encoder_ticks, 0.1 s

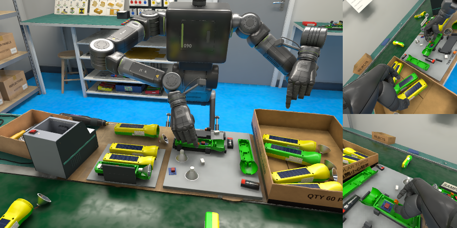R joints 83 28 -99 101 32 -52 101, 535 17 803, 5 39 -92, 100 4 7, 8, tips 15 31 125, 16 63 126, 6 44 74, -10 40 66, -21 39 59. L joints 30 48 6 120 64 -99 1, 439 333 935, 0 0 -100, -91 42 0, 39, tips 15 -10 124, 15 -83 125, 6 -44 74, -10 -40 66, -22 -39 60. Torso joints 232. Camera 1252 2 1322, -86 -9 -50, -10 99 1
2993,2365,918,3200,2414,1459,3195,8,15,31,125,16,63,126,6,44,74,-10,40,66,-21,39,59,2391,2595,2117,3410,2779,923,2061,39,15,-10,124,15,-83,125,6,-44,74,-10,-40,66,-22,-39,60,232

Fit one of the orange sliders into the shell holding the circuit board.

2987,2364,918,3196,2409,1462,3196,8,15,31,125,16,63,126,6,44,73,-10,40,66,-21,39,59,2391,2595,2117,3410,2779,923,2061,39,15,-10,124,15,-83,125,6,-44,74,-10,-40,66,-21,-39,59,232
